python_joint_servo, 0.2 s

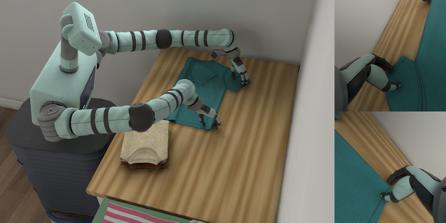R joints 116 26 -101 81 -136 79 -105, 620 35 17, 0 0 -100, 99 -14 0, 32, tips 13 17 104, 18 62 105, 3 62 105. L joints 76 49 -33 47 107 -80 -17, 722 314 17, 0 1 -100, -74 67 1, 37, tips 13 -15 104, 18 -64 105, 3 -64 105. Torso joints 133. Base. Camera 724 -1027 1211, -17 67 -72, 98 18 -7
right.servo_j([2.025, 0.457, -1.758, 1.409, -2.381, 1.377, -1.825])
right.gripper.move(0.032)
right.move_thumb(0.013, 0.017, 0.104)
right.move_index(0.018, 0.062, 0.105)
right.move_middle(0.003, 0.062, 0.105)
left.servo_j([1.334, 0.861, -0.578, 0.817, 1.860, -1.402, -0.294])
left.gripper.move(0.037)
left.move_thumb(0.013, -0.015, 0.104)
left.move_index(0.018, -0.064, 0.105)
left.move_middle(0.003, -0.064, 0.105)
torso.move(0.133)
base.move(0.000, 0.000, 0.000)

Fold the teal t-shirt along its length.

right.servo_j([2.023, 0.457, -1.760, 1.412, -2.385, 1.376, -1.820])
right.gripper.move(0.033)
right.move_index(0.018, 0.063, 0.105)
left.servo_j([1.332, 0.859, -0.578, 0.814, 1.858, -1.398, -0.298])
